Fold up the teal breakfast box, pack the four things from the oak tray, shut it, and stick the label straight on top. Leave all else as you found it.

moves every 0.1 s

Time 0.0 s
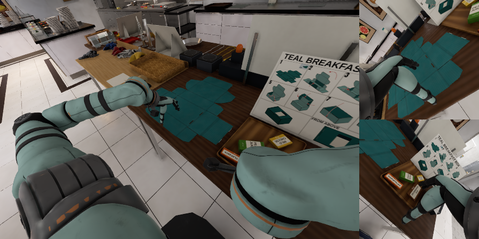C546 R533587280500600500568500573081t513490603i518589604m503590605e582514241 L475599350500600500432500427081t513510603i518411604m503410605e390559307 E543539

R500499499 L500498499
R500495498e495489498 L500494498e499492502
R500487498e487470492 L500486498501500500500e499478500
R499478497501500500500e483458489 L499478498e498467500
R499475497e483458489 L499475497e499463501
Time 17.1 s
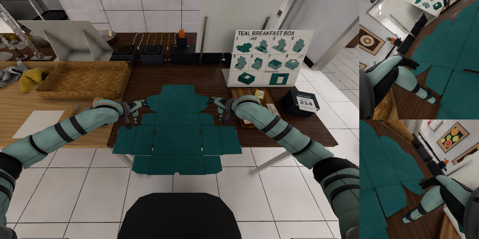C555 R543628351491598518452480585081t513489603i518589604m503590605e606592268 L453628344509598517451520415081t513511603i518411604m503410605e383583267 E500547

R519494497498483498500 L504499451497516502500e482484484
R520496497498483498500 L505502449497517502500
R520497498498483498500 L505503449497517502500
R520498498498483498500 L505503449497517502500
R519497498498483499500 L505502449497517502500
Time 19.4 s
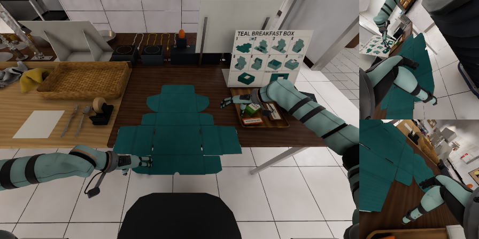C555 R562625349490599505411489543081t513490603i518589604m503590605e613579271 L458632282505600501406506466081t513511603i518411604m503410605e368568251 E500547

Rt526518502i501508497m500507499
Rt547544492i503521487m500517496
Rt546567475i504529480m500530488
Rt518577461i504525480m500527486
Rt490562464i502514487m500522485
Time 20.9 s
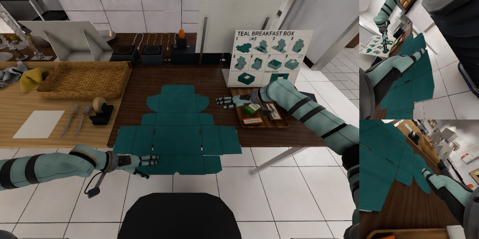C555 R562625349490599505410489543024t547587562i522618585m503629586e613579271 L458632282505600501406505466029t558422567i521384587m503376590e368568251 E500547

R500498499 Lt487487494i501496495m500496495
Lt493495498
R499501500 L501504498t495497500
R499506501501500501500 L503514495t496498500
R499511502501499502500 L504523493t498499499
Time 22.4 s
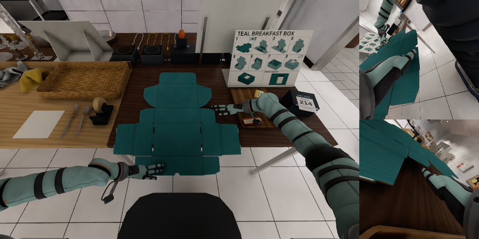C555 R560645354477597508409476534024t547587562i522618584m503629586e601591275 L461652280506600502406506466024t547413563i522382585m503370585e373583247 E500547

R489508504502497504500
R483507506502497504500
R480507506502497504500
R479506505502498504500i500502497
R479503504501498503500i500503497
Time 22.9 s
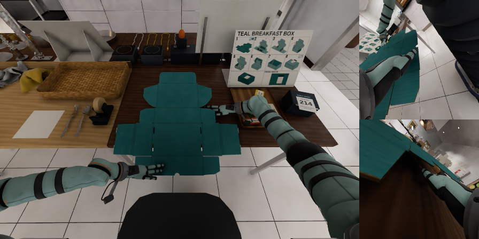C555 R550650357469594510410467528024t547587562i522619584m503629586e591594280 L461652280506600502406506466024t547413563i522382585m504370585e373583247 E500547

R478500502
R477499502
R478499502501500500500i500502498
R479499501501499501500i500500499 Lm501502502
R485499501i500500499
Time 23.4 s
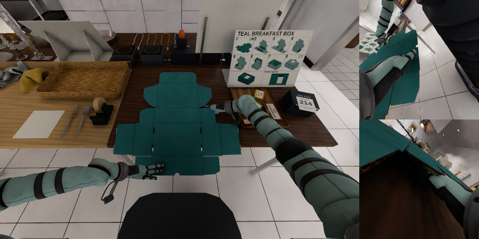C555 R538650359467594510410466526025t547587562i522621582m503629586e584596282 L461652280506600502406506466024t547413563i522382585m504371585e373583247 E500547

hold
R499498499i500501499
Ri500502498 Lm500502502
Ri500501498
Ri500502498 L500493500501501500500
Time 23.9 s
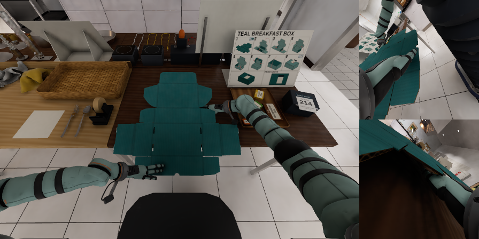C555 R537650359467594510410466526025t547587562i522620582m503629586e583596283 L461652280506600502406506466023t547413563i522382585m504372586e373583247 E500547

Ri500501499 L500483502501502498500m499501502
Ri500499500 L501478510501502496500
Ri500499501 L503480522502502494500m499499499
L506487533503500493500m500499498
Rm501500500 L509496542503499492500
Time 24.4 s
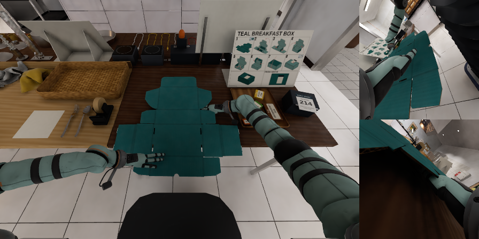C555 R537650359467594510410466526025t547587562i522621581m503629586e583596283 L463643292516599505406516469023t547413563i522382585m504372586e372576254 E500547

L510501546503499491500m500499499
L510503546503498492500
L508507538503498493500
L505514525502499496500e514504520
L502516513502499498500e510511508
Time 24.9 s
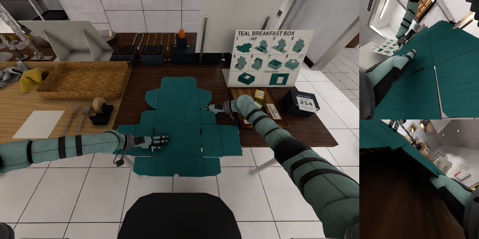C555 R537650359467594510410466526025t547587562i522621581m504629586e583596282 L468648311527596509410529468024t547413563i522382585m504370585e380575269 E500547

L501514503e506513500
Rt501500500 L500513500e505513498
Rm499500500 L499515499i500499498
Rt499500501 L499514500i500500499m499504505
L499511500m499506507
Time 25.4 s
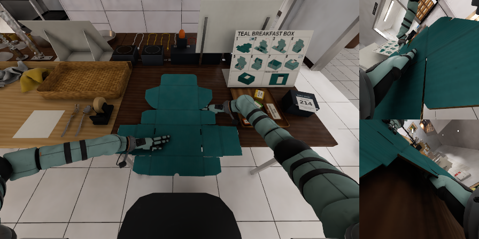C555 R537650359467594510410466526025t548587562i522621581m503629586e584596283 L468652312531594512411534468029t547413563i522376577m504366578e382582266 E500547

Li501502502m499508509
Lm499507509
hold
R496493501500499500500 Li502503503m499508510
R489484502501497499500t500501499 Li502504503m499509511
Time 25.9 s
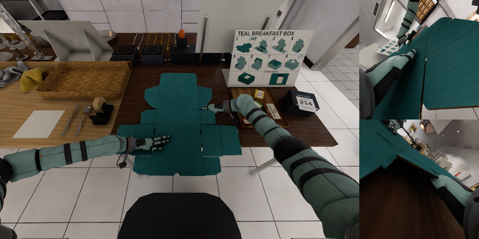C555 R535648360467594510410466525025t546587563i522620582m503629586e583595283 L468652312532594512412534468030t547413563i522376576m503365578e381583265 E500547

R485475499502495497500e506490506
R486469493501492494500 Lm500511514
R489470486498491493500t501500500 Li502505505m500513516
R492477481493492493500t501500500 Li502507507m499515519
R494484479489494493500 Li501507508m498518521
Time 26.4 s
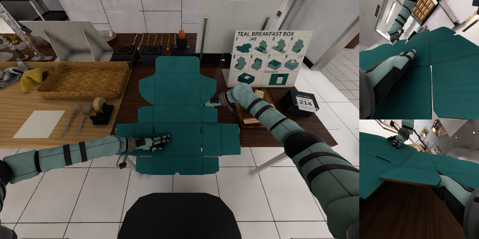C555 R530636353476597501404477514025t545588563i522621581m503629586e589589286 L469652312533593514412536468031t547413563i524376575m507362571e381584265 E500547

R495489480487496494500t499501499 Li500507508m496519523
R495494481487498495500t502500499 Li499507509m495521525
R496497481487499494500t502500499 Li499507509m495523526
R496498481486501494500t502499500 Li499508509m495525527
R496498481486502495500 Li498508509m494526528
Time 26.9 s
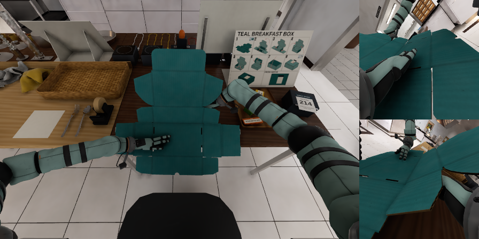C555 R527634342486596475402490517023t541589563i522621581m503629586e590585288 L469651312534593514412537468030t547413563i524378577m508363573e381584264 E500547

R495499482487503496500 Li498508509m494528528
R495500482488505496500t508498499 Li498508510m493529528
R496499481488506496500t511497499 Lm493529528
R496497481488506497500 Li499508509m494529527
R496495480488506497500 Li499508509m496528523
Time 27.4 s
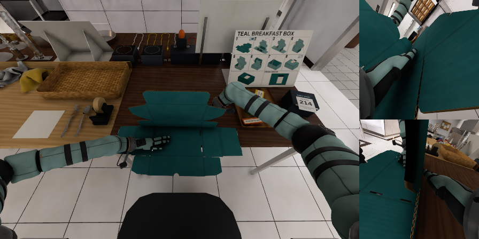C555 R525633332489588454404503528023t543589562i522621581m503629586e591584288 L469652312533594513412535468024t547413563i522380581m502371586e381584265 E500547

R495492479488506496500t511496500 Li499508509m497527520
R495489479489506496500t510496500 Lm498527520
R495488479489507497500t509496500 Li500507507
R495489478490506495500t508496500 Lm499526519
R494492475494503492500 Li500508507
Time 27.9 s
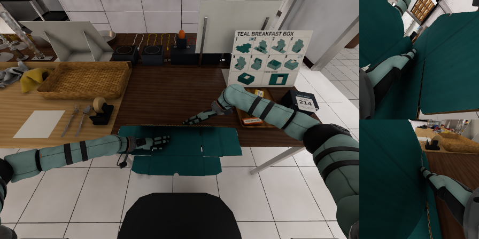C555 R522628320490579439409518538028t553585561i522621581m503629586e597580287 L469652313533594513412535469024t547413563i522381583m501372587e381584265 E500547

R494495477498501491500t503498501e508488502 Li500506506m500525519
R496499481501499492500t495502501m501500500e505490502
R497503485502498494500t492503501
R498504488503497496500t492503500i501498502m503497503 Li500506506m500525519
R500504495502496500500t495502500i502498503m504497504 Lm500524518
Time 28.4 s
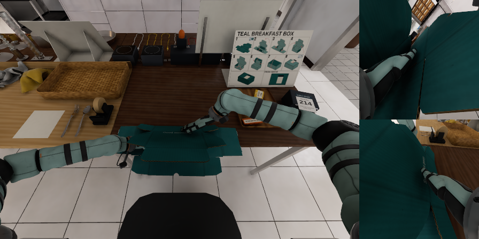C555 R521628312498582442412526540029t548587562i520623578m499633580e600576286 L469652312533594513412535468024t547413563i522380582m502372587e381584265 E500547

R502502507499497504500i503496504 Li500505505
R503500518497498507500i504496505 Lm500524518
R505500525497498510500i502496504m505495506 Lm501524518
R506501527501497510500i501497503m502496504 Lm501523518
R505504524507495506500m500499501 Li500505505
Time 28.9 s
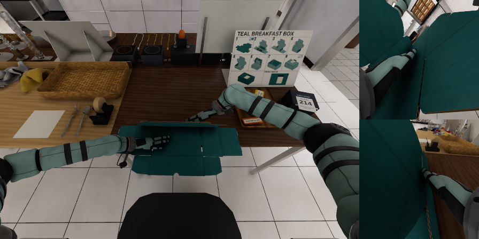C555 R523629323488580442408512536023t547587562i524619583m506627587e597580287 L469652313533594513412535468024t547413563i523380582m503372586e381583265 E500547

R505505521511493504500i499498502m498501499 Lm500523517
R505505519512493503500i499501499m498502498
R505506518512493503500i498502498 Li499504505m500523517
R506506519513493503500
R510504519513494503500 Li499505505
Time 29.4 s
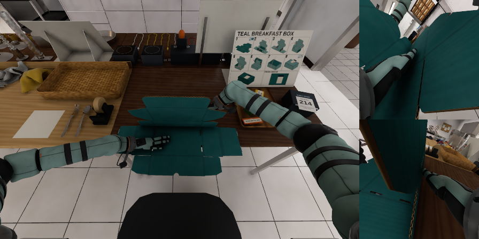C555 R526632335489591460403499525024t546587562i522620582m504629586e592583288 L469652313532594513412535468025t547413563i523379581m503371585e381583265 E500547

R519500519512496503500i500501499 Li499507507
R530493517511499503500 Lm501523518
R540487515510503503500 Li499504504
R545484510509504503500
R548484503509504502500
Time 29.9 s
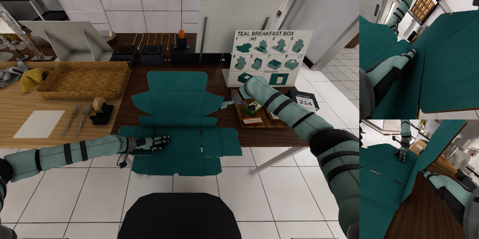C555 R545627343483596479404489526025t546588562i523621581m504629586e600581283 L469652313532594513412535468025t547413563i523380581m504371586e381583265 E500547

R547485494509502500500 Li498505504
R545487483510500499500
R544489476510499498500
R543489474510499498500 Li498505505
R537490477509499499500e526486466
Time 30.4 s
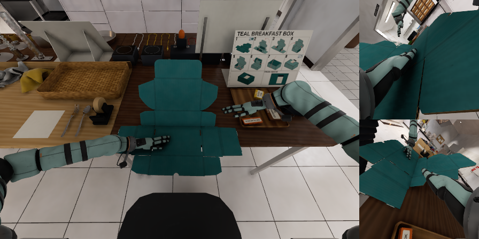C555 R569621333485599498404486523025t546587562i523621581m504629586e619576265 L469652313532594513412535468024t547413563i522380581m503371586e381583266 E500547

R528493483506499499500 Li499504505
R517496489503499499500
R507498496
R501499499500500500500
hold
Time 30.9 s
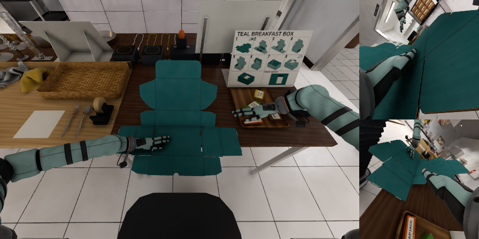C555 R576620329486599503403486522025t546587562i523621581m504629586e624573257 L469652313532594513412535468025t547413563i523380581m504371586e381584266 E500547

hold
R498502487500501501500 L495499499496502506500i498505505m501522518
R497505473501502502500 L495488499496503506500
R496508460501503503500 L495489503498506505500i499502503
R494509451501504503500 L496494506499510504500i501497498m501518512
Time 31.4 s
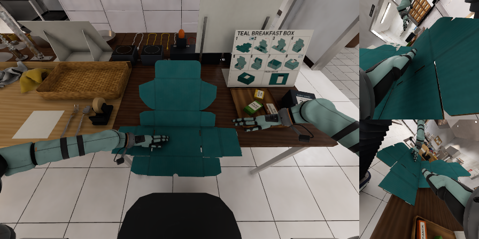C555 R574623316483598505405482525025t546587562i523621581m504629586e628571245 L468647313530595510409531473017t547413563i521383586m505382596e380579267 E500547

R493510447501504504500 L496499507498512503500i501496496m500514509
R493511447500504504500 L496501508498512502500i501497496m500511507
R493511448500504504500 L496502509499512501500m499508505
R493512448501504504500 L497502509499512502500m499505504
R491514449501504504500e498495457 L497502509500512502500m498504503
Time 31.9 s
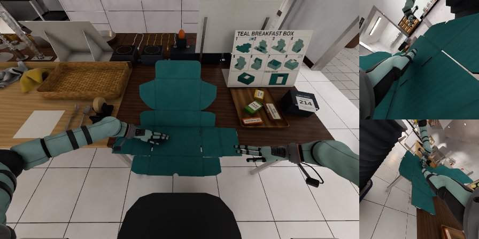C555 R571629288477597510409475533025t546587562i523621581m504629586e632566220 L467647319531595502405531495019t547413563i522380581m506383597e385584270 E500547

R487516452501504505500 L497501510500511502500m497502502
R481521456501504506500 L498500510499511502500m496501501
R476525461501504506500 L498501510499511502500m496500500
R472527465502503506500 L498501509500511501500m496499499
R469528468502503506500 L499502508500510501500m497498498
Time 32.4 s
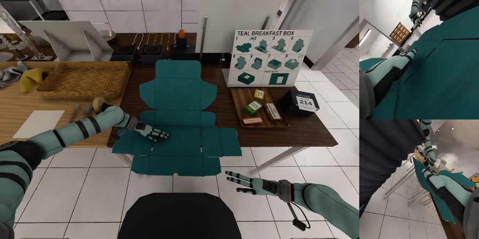C555 R558642266468593515415464538025t546587562i523621581m504629586e624575198 L466647324530595495406531515020t547413563i522380581m503380595e392585277 E500547

R467529471502503506500 L499508504500506501500m497498498e513501511
R465529476503504506500 L499513501500502501500m498498498e509504505
R461528488502504505500 L499516499m499500499
R459526501502504504500 L500516499m499502501
R462520512501503503500 L501512499m501503503
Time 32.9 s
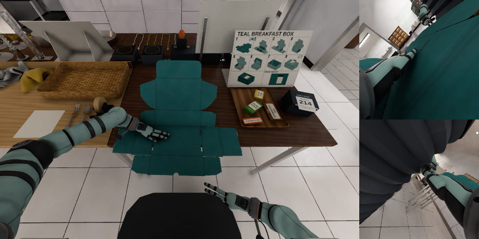C555 R537658261460589522422454542025t546587562i523621581m504629586e607594188 L466653326532594494407533519028t547413562i522376577m502367580e397589280 E500547

R466514517501502502500 L501508499i501502502m501504505
R475506519
R482499520 Li500503505m501506508
R486493519 Li500504506m501507509
R488487517 Lm501508510
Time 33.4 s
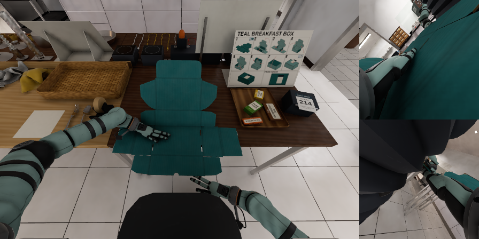C555 R525659271459588523423453543025t546587562i523621581m504629586e601605197 L466653325533594494408533518029t547412561i523375576m503366579e397589279 E500547

R492474510499500499500 Lt499501502i499506508m501509511
R498461505498500497500e496500494 Li499506508m501510511
R502457508496500494500e494503498 Lt499501503i499507509m501510512
R504458515495500491500e496509514 Li499508509m501511512
R504463523494500489500m499503497 Li500508509m502511513
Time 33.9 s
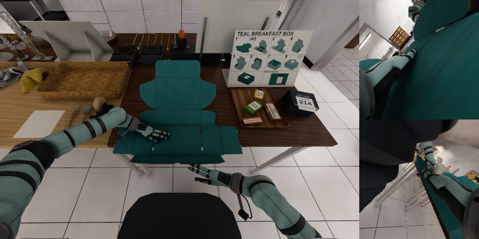C555 R525640277470594517418466545023t546587562i523621581m505625589e599608200 L467653326533594494408534518028t546413563i522376578m502368581e397589280 E500547

R504469528493500488500 Li500508509m502512513
R504476529493500487500 Li500509510m503512513
R503482529493499488500m496504495 Lt501501501i500510511m503514515
R503488527493499489500m496505495
R503494525494499489500m495504495e500497551 Li500511511m503515515
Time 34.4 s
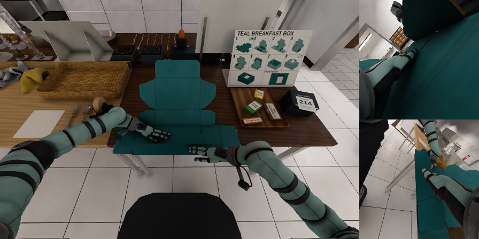C555 R528631291493600504412492547024t546587562i523621581m508627588e602611230 L467652326534594494408534518028t547413563i523377579m503368582e397589279 E500547

R502498523495499490500m495505493e497496542 Lm503515515
R501500520495499492500m494505494e497494536 Li500511511m503516515
R501503516496499493500m493505494e497495527 Li499512511m504517516
R501504512497499495500m493503496 Lt500500499i499512512
R500499499500500501500m492500500 Lm504518516
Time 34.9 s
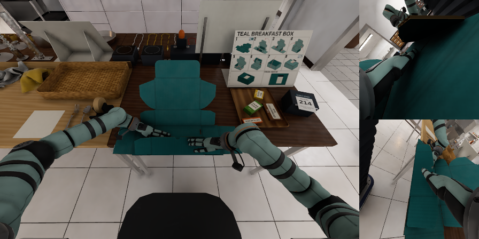C555 R528632299505600498410505544027t546587562i523621581m506633581e601609247 L467652326534594494408535518027t547413563i523378580m503369583e397589279 E500547

R499495485503502506500m492499501 Lt499499499
R498496477505503510500 Li499512512m503519517
R498500474505503512500m496497502 Li499513512
R497505473506502512500m498497503e496507442
R497509473506502512500m498497503e493503438 Lm504519517
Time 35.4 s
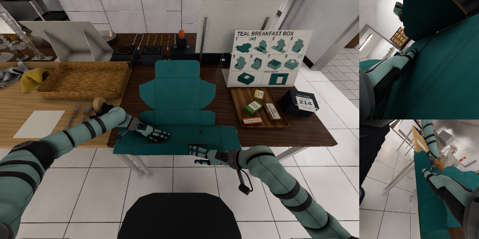C555 R526632287485598509414483547026t546587562i523621581m500630583e601612226 L467652326534594494408535518025t546413563i523379581m503370584e397589279 E500547

R498514471505502513500e494495437 Lm504519517
R501516471503502513500m499499501
R508511476495503509500m503499501 Lm504520517
R516503482487504505500m505500501 Li498513512
R519500485483505504500
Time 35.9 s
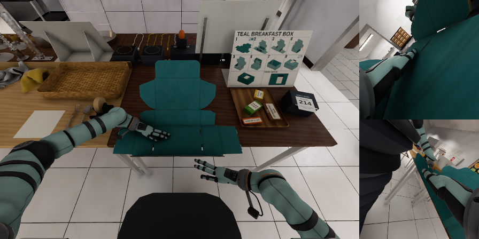C555 R531638274469595502421473555025t546587562i523621581m502629585e603606203 L467652326534594494408535517025t546413563i523379581m503370585e397589280 E500547

R519500486483504504500 Lm504520517
R515500488486503503500
R511499492490502502500e509490497 Lm504521517
R505499496e503496498
R501499499
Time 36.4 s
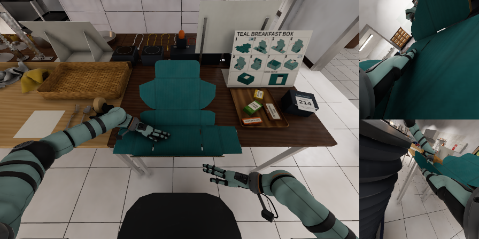C555 R537638269464592486425480562025t546587562i523621581m503629585e610599201 L467652326535594494408535518025t546413563i523380581m503371585e397589279 E500547

hold
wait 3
R499499502 Li498512511
hold
R499499501499501500500
R499499500
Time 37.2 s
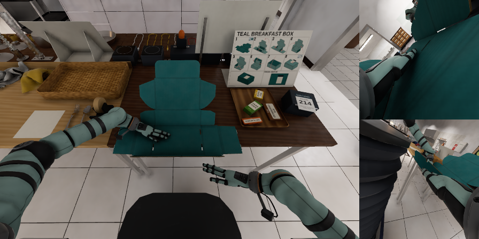C555 R537638269464592486425480563025t546587562i523621581m503629585e610599202 L467652326535594494408535518025t546413563i523380581m503371585e397589279 E500547

R499499500500500500500
R500499500500500500500 Lm505521517
R503498500496501501500
R507496499491503501500
R511495498487504502500 Li498511511
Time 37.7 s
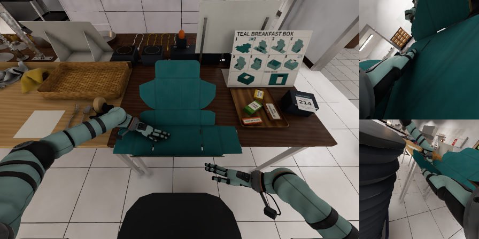C555 R539637269462590479427485567025t546587562i523621581m503629585e612597203 L467652326535594494408535518025t546413563i523380582m503371585e397589279 E500547

R513495498485505503500
R514495498483506503500
R515496498483506503500
R515496498483505503500e511487506 Li498512511
R513496499484505503500
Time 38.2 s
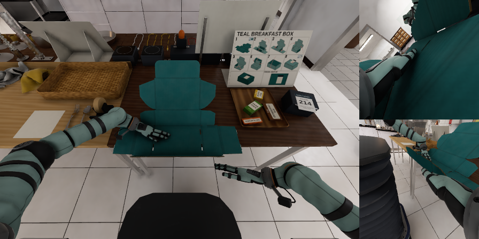C555 R547635267453577457435503576025t546587562i523621581m503629585e620589207 L467652326535594494408535518025t546413563i523380582m504371585e397589279 E500547

R507498508487504503500
R501499518491503502500 Lm505522517
R503498526494501501500 Li498510510
R505496531495500502500
R502495534495500503500 Li498510509
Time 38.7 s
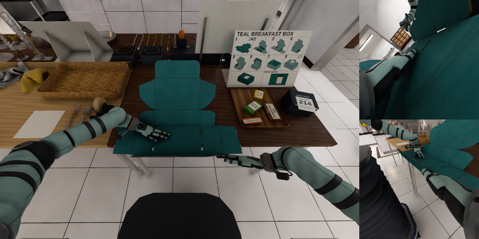C555 R549634279448568447437512577025t546587562i523621581m504628586e622589220 L467652326535594494408535518025t546413563i523379582m504371585e397589279 E500547

R497496533495499503500 Li498512511m505522518
R491495531494497503500
R486493528492495503500 Li498511509
R484493523491494503500
R483492517492494503500m500501498
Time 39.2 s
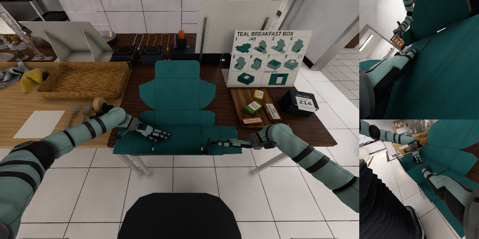C555 R543631293450555434430518569025t546587562i522620582m504629586e618593242 L467652326535594494408535518025t546413563i523380581m504371585e397589279 E500547

R483492511492493502500m500500499 Li498511510
R483492507492493502500 Li498510510
R483493505492493502500
R483493502492492501500
R483495498493491500500m500501500
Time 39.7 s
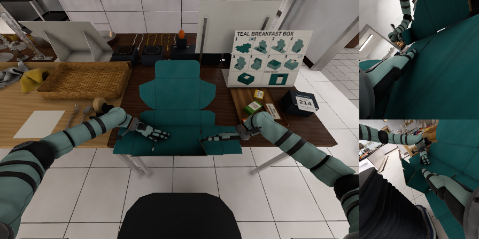C555 R535627295459542419420526554025t546587562i522620581m503629585e612594257 L467652326535594494408535518025t546413563i523379581m504371585e397589279 E500547

R483498493494491500500
R485500489495491500500m501500501 Lm504523518
R487502487496492500500m501500500
R490503486497494500500 Li497511510
R493503489498495500500m501499500
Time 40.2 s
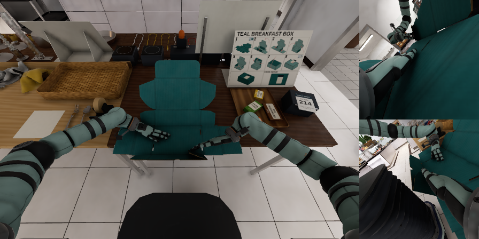C555 R529628289471535411413530540026t546587562i522620581m503630584e607596263 L467652326535594494408535518025t546413563i523380581m504371585e397589279 E500547

R500499501500500500500m501500500 Lm504523518
R508495513503506500500m501499501e505500495
R516496515506510500500m500498502
R520498512509512500500
R521501507510513499500
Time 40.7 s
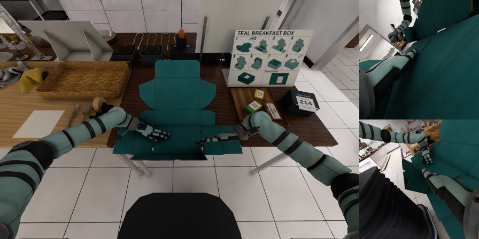C555 R536627294458544421420525555024t546587562i523621581m504628586e611595257 L467652325535594494408535518025t546413563i522380582m504371585e396589279 E500547

R521504501510512498500m499500500 Li498510510
R522506495510511498500m500501499
R521506492509510498500m500501499
R518500500500511500500
R514494511491511504500
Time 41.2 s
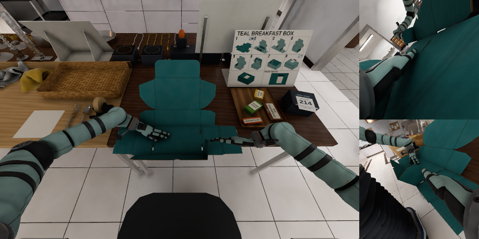C555 R546629295444552436435520573025t546587562i523621581m504629586e619592242 L467652326535594494408535518025t546413563i522380582m503371586e396589279 E500547

R512492516487510505500
R510492516487509505500 Lm505523518
R508493513490508504500
R506494509493506503500
R503496504496503502500
